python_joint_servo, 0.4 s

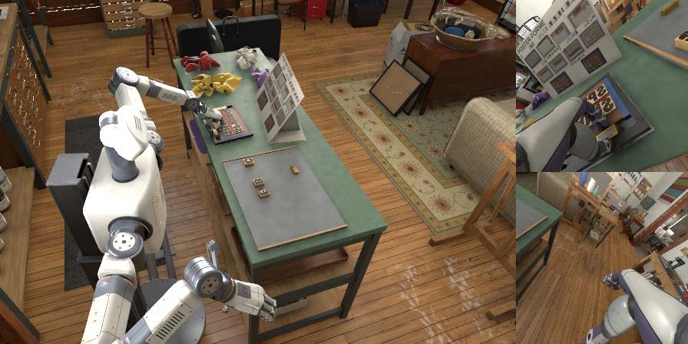R joints 84 95 -54 129 -92 83 -144, 402 -382 269, 0 0 -100, 100 0 0, 96, tips 15 -12 123, 21 106 124, 4 106 125, -13 107 122, -28 104 102. L joints 58 118 -92 100 103 -20 -3, 300 676 34, 0 1 -100, -94 -34 0, 19, tips 15 -30 124, 23 -64 125, 6 -64 125, -10 -43 56, -22 -42 51. Torso joints 661. Base. Camera 363 -862 1249, 7 71 -70, 100 -7 3
right.servo_j([1.469, 1.656, -0.940, 2.257, -1.599, 1.446, -2.519])
right.gripper.move(0.096)
right.move_thumb(0.015, -0.012, 0.123)
right.move_index(0.021, 0.106, 0.124)
right.move_middle(0.004, 0.106, 0.125)
right.move_ring(-0.013, 0.107, 0.122)
right.move_little(-0.028, 0.104, 0.102)
left.servo_j([1.007, 2.058, -1.603, 1.742, 1.793, -0.357, -0.055])
left.gripper.move(0.019)
left.move_thumb(0.015, -0.030, 0.124)
left.move_index(0.023, -0.064, 0.125)
left.move_middle(0.006, -0.064, 0.125)
left.move_ring(-0.010, -0.043, 0.056)
left.move_little(-0.022, -0.042, 0.051)
torso.move(0.661)
base.move(0.000, 0.000, 0.000)

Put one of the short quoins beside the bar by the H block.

left.servo_j([1.006, 2.067, -1.587, 1.748, 1.794, -0.374, -0.054])
left.gripper.move(0.025)
left.move_thumb(0.015, -0.026, 0.124)
left.move_index(0.023, -0.066, 0.125)
left.move_middle(0.006, -0.066, 0.125)
left.move_ring(-0.011, -0.042, 0.056)
left.move_little(-0.021, -0.042, 0.051)
